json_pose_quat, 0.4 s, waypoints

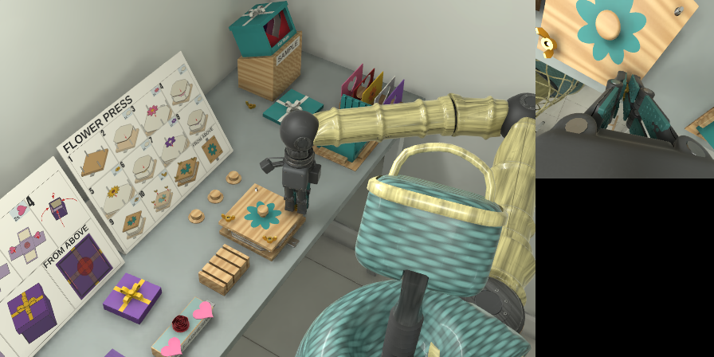R 615 -253 867, 0 0 -100, 61 -79 0, 7. Base. Camera -290 462 2143, 57 -40 -72, -57 -82 0
{"arm": {"position": [0.615, -0.253, 0.867], "rotation": [0.001, 0.946, 0.323, -0.001], "gripper": 0.007}, "base": [0.000, 0.000, 0.000]}

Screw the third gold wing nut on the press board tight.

{"arm": {"position": [0.615, -0.253, 0.868], "rotation": [0.000, 0.996, -0.088, 0.000], "gripper": 0.000}, "base": [0.001, 0.000, 0.000]}
